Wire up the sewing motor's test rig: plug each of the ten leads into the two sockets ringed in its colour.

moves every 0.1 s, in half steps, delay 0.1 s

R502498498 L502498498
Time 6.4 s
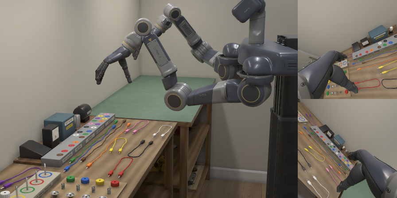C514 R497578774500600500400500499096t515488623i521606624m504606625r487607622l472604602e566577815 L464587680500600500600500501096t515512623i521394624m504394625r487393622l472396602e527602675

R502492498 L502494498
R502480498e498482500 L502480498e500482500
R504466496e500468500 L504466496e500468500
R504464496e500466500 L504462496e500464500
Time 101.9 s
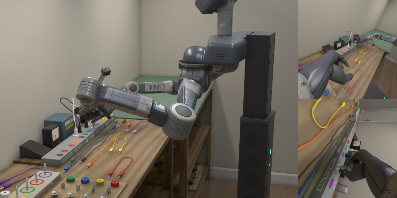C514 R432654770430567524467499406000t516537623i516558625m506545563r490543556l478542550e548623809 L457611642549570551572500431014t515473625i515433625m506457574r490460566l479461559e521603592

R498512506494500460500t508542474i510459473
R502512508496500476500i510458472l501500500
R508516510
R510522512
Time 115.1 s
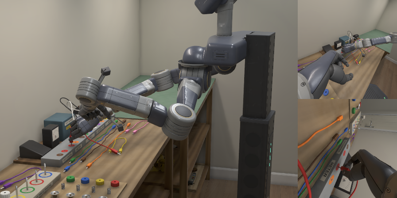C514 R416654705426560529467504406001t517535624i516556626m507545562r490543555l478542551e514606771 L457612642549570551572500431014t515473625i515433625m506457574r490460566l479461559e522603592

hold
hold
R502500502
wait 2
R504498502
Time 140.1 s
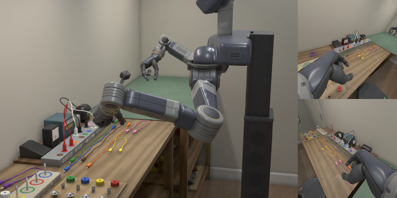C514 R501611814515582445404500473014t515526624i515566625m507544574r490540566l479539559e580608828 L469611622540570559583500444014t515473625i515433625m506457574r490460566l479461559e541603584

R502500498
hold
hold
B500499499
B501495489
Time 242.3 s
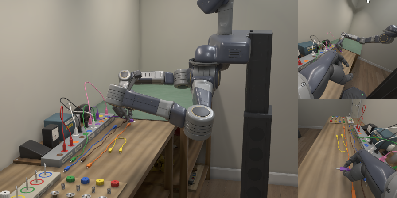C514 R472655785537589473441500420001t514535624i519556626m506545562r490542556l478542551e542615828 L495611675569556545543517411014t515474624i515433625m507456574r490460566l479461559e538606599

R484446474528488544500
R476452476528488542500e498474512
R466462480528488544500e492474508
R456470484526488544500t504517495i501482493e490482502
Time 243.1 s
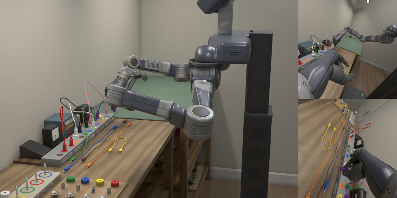C514 R452639780472595514456500410001t516534625i516555626m506545562r490543555l478542550e542608832 L495611675569556545543517411014t515474624i515433625m507456574r490460566l479461559e538606599

R442512508520488548500t502525490i504476489e506528490
R450522510518488546500t502528488i505473487
R462532510516490542500t503530487i505470485
R476538508512492534500t504531486i505469483
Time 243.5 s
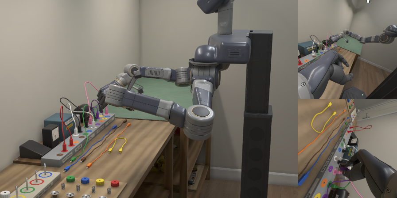C514 R438642782440576523464500407001t515535624i517555626m506545562r490543555l478542550e543613830 L495611675569556545543517411014t515474624i515433625m507456574r490460566l479461559e538606599

R488538506506496520500t504528488i505472486
R498534502502498508500t502520493i503480491
R502520500502500502500t502516495i503484494
R502508500
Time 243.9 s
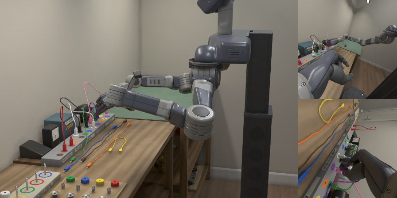C514 R435650782429567524467499405001t515535625i518555626m506545562r490543555l478542550e547621827 L495611675569556545543517411014t515474624i515433625m507456574r490460566l479461559e538606599

R502502500
hold
hold
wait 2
R504502500498500506500
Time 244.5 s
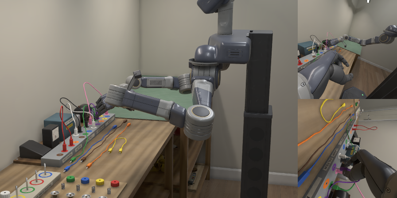C514 R435650782430567525467500406001t515534625i518556626m506545562r490543555l478542550e548622827 L495611675569556545543517411014t515474624i515433625m507456574r490460566l479461559e538606599

R504504500496500512500
R506506500494500514500
R506506498494500514500
R504504500
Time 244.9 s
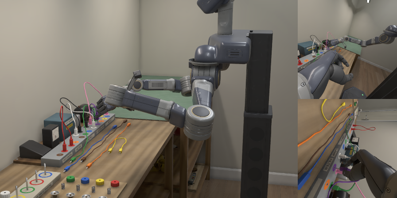C514 R436651782425562523467495406001t515534625i518556626m506545562r490543555l478542550e551625826 L495611675569556545543517411014t515474624i515433625m507456574r490460566l479461559e538606599

R502504500
R502508500
R502510500
R504506504
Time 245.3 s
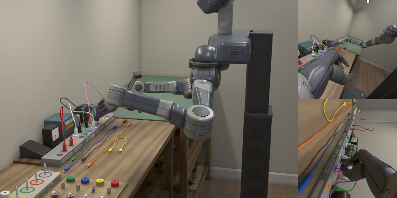C514 R436653782423560522467493406001t515534625i518556626m506545562r490543555l478542550e553628825 L495611675569556545543517411014t515474624i515433625m507456574r490460566l479461559e538606599

R506502506e502494506
hold
Rt503516495
hold
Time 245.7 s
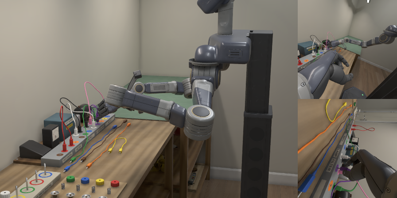C514 R436654783423560522467493406001t515535625i518556626m506545562r490543555l478542550e553627826 L495611675569556545543517411014t515474624i515433625m507456574r490460566l479461559e538606599

hold
Rt503519494i502480492m500500501
Rt504522492i503477490
Rt504524490i503475488
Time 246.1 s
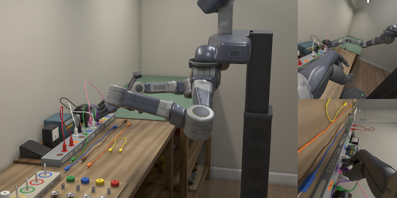C514 R436654783423560522467493406001t515535625i517556626m506545562r490543555l478542550e553627826 L495611675569556545543517411014t515474624i515433625m507456574r490460566l479461559e538606599

Rt503517494i503482493m500500499
R502498500500500498500t503518494i503481493
R500502502498498484500t503524491i503476489m500499500
R498506506494498468500t503525490i504474488
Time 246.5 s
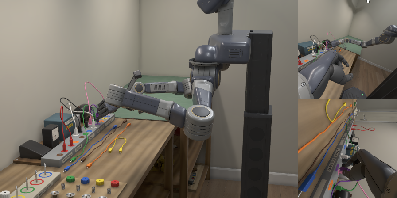C514 R436654783424561522467493406001t516535625i517556626m506545562r490543555l478542550e553627826 L495611675569556545543517411014t515474624i515433625m507456574r490460566l479461559e538606599

R498508506492498458500i505474488m500500501
R500512508494498460500t504529487i505470484
R502514508496500476500t505534484i507465481
R504518510t505537481i508461477
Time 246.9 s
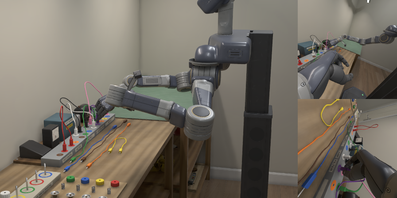C514 R436655783442579517468497405000t515535624i516556626m506545563r490543555l478542550e544618827 L495611675569556545543517411014t515474624i515433625m507456574r490460566l479461559e538606599

R506520514t507540477i510457472
R508522516t508543474i511453467
R506524516t508544472i512450465
R506526514t508541474
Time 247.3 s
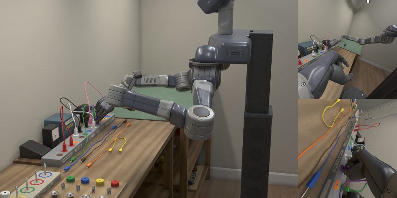C514 R437658784444581517468497405000t514541623i515561627m506545563r490543555l478542550e543619827 L495611674569556545543517412014t515474624i515433625m507456574r490460566l479461559e538606599

R506522512t507537475i513445463
R504518508502500496500
hold
Rt507532478
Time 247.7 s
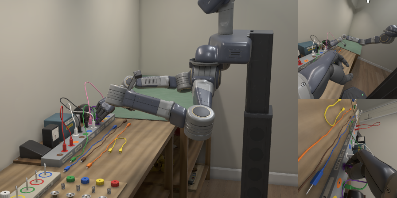C514 R437659786444581516467497406000t514548620i514567628m506545563r490543555l478542550e544620826 L495611675569556545543517411014t515474624i515433625m507456574r490460566l479461559e538606599

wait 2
R504516504t506528482i512445469r500500501l500500501
R504516502t504511494i507463485m500500502r500498503
R502512496502500498500t501488503i502488496m500499506r500498506l501497505
R500506492t501480504i501499498m500499506r500498509l501497508
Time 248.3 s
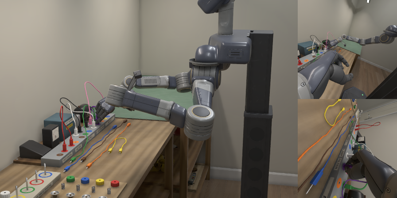C514 R437659786444581516467497405000t514547620i514567628m506545563r490542556l478542551e544620826 L495611675569556545543517411014t515474624i515433625m507456574r490460566l479461559e538606599

R500502492t501481503i500501498r500499508
R502488490500500502500t500488502i500501499m500500502r500500506e494490504
R508476488t500494501i500502500m500500502r500500504l500500502
R516468492t500500501m500500502
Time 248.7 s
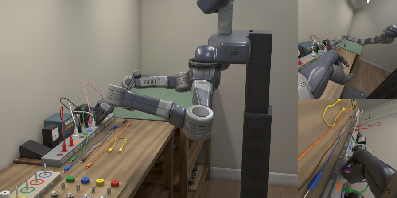C514 R436659783444581517468497405013t515527624i515565625m506544569r490540566l479539559e543619827 L495611675569556545543517411014t515474624i515433625m507456574r490460566l479461559e538606599

R524456492500502498500t500501500m500500502r499500500
R528444490498504496500i500501500m500500502r500500499
R524444484496512490500m500500502r500500498
R518450476492520482500
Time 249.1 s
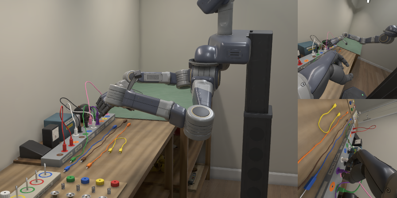C514 R441649781445582517466497406014t515527625i515566625m507544572r490540567l478539560e545616830 L495611675569556545543517411014t515474624i515433625m507456574r490460566l479461559e538606599

R512460464488526474500m500500502e460454498
R508468452484532470500
R508476442480536468500
R512482436478536470500
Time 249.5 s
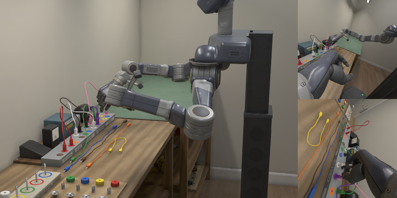C514 R444641775461590519451497413014t515527625i515567625m507544574r490540566l478539560e537607829 L495611675569556545543517411014t515474624i515433625m507456574r490460566l479461559e538606599

R514488428476536472500
R516492422476536472500e458492466
R518500418474536474500e464498466
R518504416472536478500e472510466
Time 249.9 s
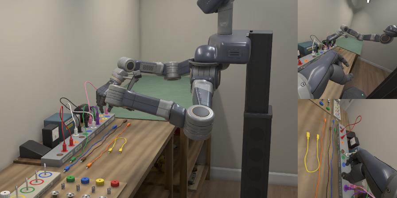C514 R448638757490599508426498432014t515527625i515567625m507544574r490540566l478539560e527604823 L495611675569556545543517411014t515474624i515433625m507456574r490460566l479461559e538606599

R520510416468536480500e478522466
R520514418468538482500
R520518420466538484500
R520524424464536486500
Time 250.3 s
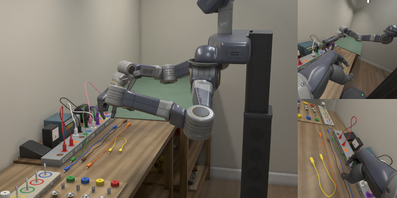C514 R452641738505599486410499456014t515527625i515567625m507544574r490540566l478539560e522608815 L495611675569556545543517411014t515474624i515433625m507456574r490460566l479461559e538606599

R520530430464536488500
R518534438464536490500e518556474
R518540446464536494500
R516546458466536496500
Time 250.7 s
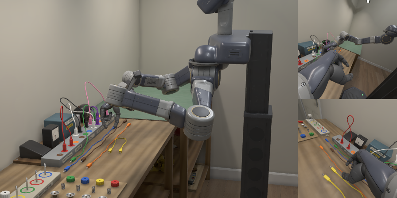C514 R456647721507591458402499482014t515527625i515567625m507544574r490540566l478539560e524620809 L495611675569556545543517411014t515474624i515433625m507456574r490460566l479461559e538606599

R514550470470530498500
R510552482476524500500
R506546492486516502500
R504536498494506500500e520520492
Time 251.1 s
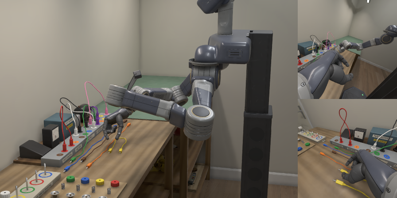C514 R458657712497579438400500506014t515527625i515567625m507544574r490540566l478539560e535635803 L495611675569556545543517411014t515474624i515433625m507456574r490460566l479461559e538606599

R502522500498502500500e506504500
R502508502e502502500
hold
hold
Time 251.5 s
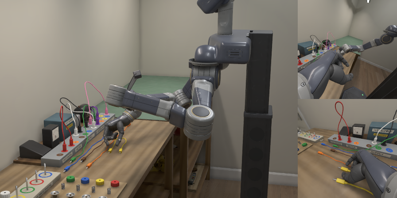C514 R458663712494577436400500509014t515527625i515567625m507544574r490540566l478539560e538638801 L495611675569556545543517411014t515474624i515433625m507456574r490460566l479461559e538606599

hold
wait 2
R500500500
R498504498500504500500t500501500
R494510496500508500500t500506499i500496499m500500499l501500499
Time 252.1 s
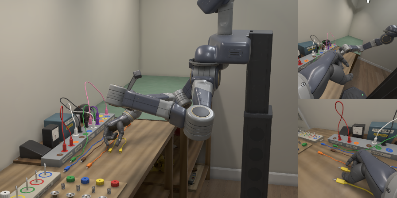C514 R457663712494577436400500509014t515527625i515567625m507544574r490540566l478539560e538638801 L495611675569556545543517411014t515474624i515433625m507456574r490460566l479461559e538606599

R494516494502510500500t500502500i500498500m499500500
R496520496502508500500t500507498i500494499m500500499
R500518498t500499500i500500501m500500501
R502512502
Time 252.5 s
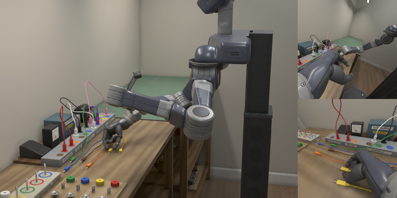C514 R456667710491578438401500515007t515532624i516563625m506544574r490540566l479539559e538640798 L495611675569556545543517411014t515474624i515433625m507456574r490460566l479461559e538606599

R502506502l500500501
hold
Ri499501500
Rt500503501i500495500
Rt500504501i500494500
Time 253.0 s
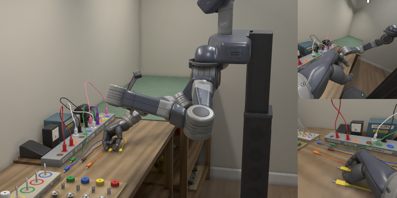C514 R456668711491577437401500515009t515530624i516564626m506544575r490540566l479539560e539641798 L495611675569556545543517411014t515474624i515433625m507456574r490460566l479461559e538606599

Rt500505500
Rt499506500i501494500
Rt499507500i501494500
Rt499502499i500497499
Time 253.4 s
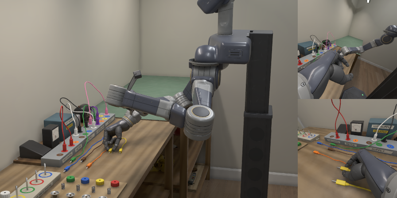C514 R456668711491577437401500515003t516533625i516559626m506544575r490540566l479539560e539641798 L495611675569556545543517411014t515474624i515433625m507456574r490460566l479461559e538606599

Rt500513495i502488495m500500498r500500499l500501498
Rt501523490i504477489m500500497r500500497l501500497
Ri504479490m500500497l501500497
Rt500514495i502487495m500500497r500500497l501500497
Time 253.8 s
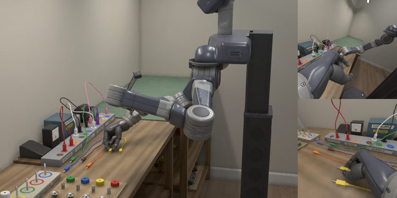C514 R456668711491578438401500515000t516535624i517556626m506544573r490540565l479539558e539641798 L495611675569556545543517411014t515474624i515433625m507456574r490460566l479461559e538606599

Rm500500497r500500497
Rt500513496m500500497r500500497l500500498
Rt501513496m500500497r500500497l500500498
hold
Rm500500497r500501497l500501498
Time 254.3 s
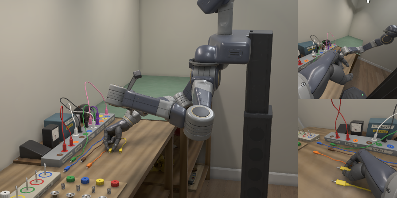C514 R456668711491577438401500515000t516535624i517557626m507544568r490540560l479539554e539641798 L495611675569556545543517411014t515474624i515433625m507456574r490460566l479461559e538606599

hold
Rm500500497l500501498
hold
Rm500501497r499501499l500501499
R504494502
R504480502
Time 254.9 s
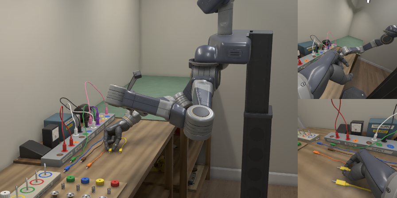C514 R456668711491578438401500515000t516535624i517557626m507544564r490541557l478541552e539641798 L495611675569556545543517411014t515474624i515433625m507456574r490460566l479461559e538606599

R502462502504496500500r500502499l500501499
R502438504512488500500e456458518
R504416508520480500500e436434524
R506400510530472498500t502515495i502485494e424412522
